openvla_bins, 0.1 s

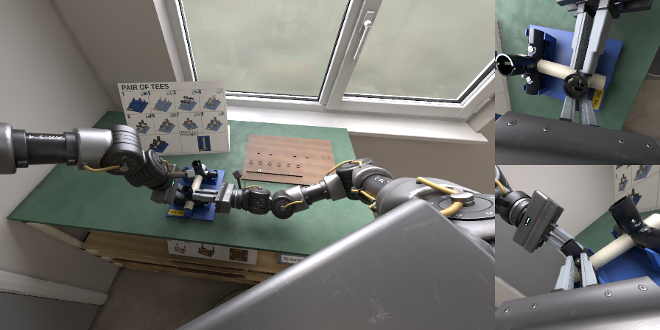R -169 99 660, -99 -9 7, 10 -42 90, 13. L -225 96 660, 11 42 90, -12 91 -41, 8. Base. Camera 655, 0 -63 -77

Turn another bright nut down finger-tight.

129 129 127 166 132 125 35 128 128 128 128 128 128 1 128 128 128
